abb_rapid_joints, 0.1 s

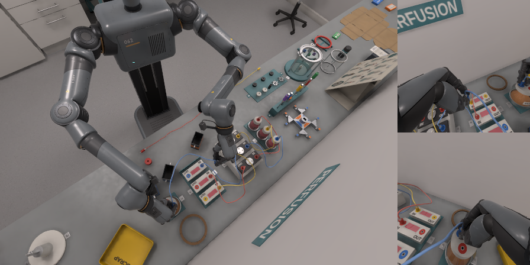R joints 68 48 -69 63 95 -42 20, 752 -183 929, -10 39 -92, 99 17 -4, 0, tips 13 38 123, 24 55 126, 6 44 121, -14 43 56. L joints 60 44 -52 97 44 -69 79, 687 53 1037, 7 -36 -93, -98 -18 0, 0, tips 17 -40 123, 24 -59 127, 6 -31 113, -14 -43 56. Torso joints 663. Base. Camera 809 -144 1780, -33 23 -92, 47 88 6
T_ROB_R: MoveAbsJ [67.5,47.9,-68.5,62.8,95.1,-41.7,20.4], vmax, fine, tool0;
T_ROB_R: g_MoveTo 0.0;
T_ROB_R: Set_thumb [13.2,37.5,122.5];
T_ROB_R: Set_index [24.2,55.3,126.3];
T_ROB_R: Set_middle [5.6,44.1,120.6];
T_ROB_R: Set_ring [-13.6,43.0,56.0];
T_ROB_L: MoveAbsJ [59.8,44.1,-52.5,97.4,44.4,-68.6,79.4], vmax, fine, tool0;
T_ROB_L: g_MoveTo 0.0;
T_ROB_L: Set_thumb [16.7,-39.8,122.6];
T_ROB_L: Set_index [24.5,-58.9,127.1];
T_ROB_L: Set_middle [5.6,-30.7,112.7];
T_ROB_L: Set_ring [-13.6,-43.2,56.2];
Set_torso [663.0];
Set_base [0.0,0.0,0.0];

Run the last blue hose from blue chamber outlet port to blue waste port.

T_ROB_R: MoveAbsJ [66.8,46.1,-68.9,60.5,95.3,-41.6,19.1], vmax, fine, tool0;
T_ROB_R: Set_thumb [26.0,85.4,91.5];
T_ROB_R: Set_index [21.2,20.3,107.3];
T_ROB_R: Set_middle [5.6,28.9,109.2];
T_ROB_R: Set_ring [-13.5,43.0,55.9];
T_ROB_L: MoveAbsJ [60.1,43.7,-52.6,96.5,44.6,-68.4,79.0], vmax, fine, tool0;
T_ROB_L: Set_thumb [24.3,-80.2,97.8];
T_ROB_L: Set_index [21.3,-14.8,101.7];
T_ROB_L: Set_middle [5.6,-27.9,110.1];
T_ROB_L: Set_ring [-13.5,-43.2,56.1];
Set_base [-0.1,0.0,0.0];
